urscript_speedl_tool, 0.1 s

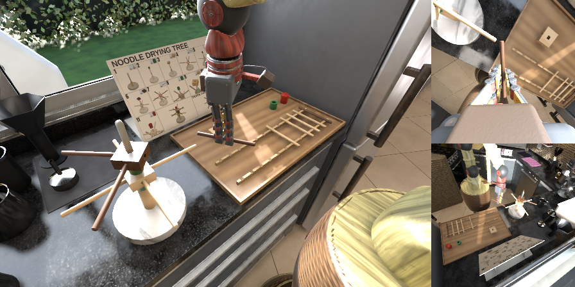R 20 342 413, 3 100 8, 31 -8 95, 9. Camera 536, -1 67 75, 100 1 0

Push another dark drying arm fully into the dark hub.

speedl(in_tool([0.087, -0.244, -0.085, 0.15, 0.00, -0.47]), a=5)
rq_move(255)
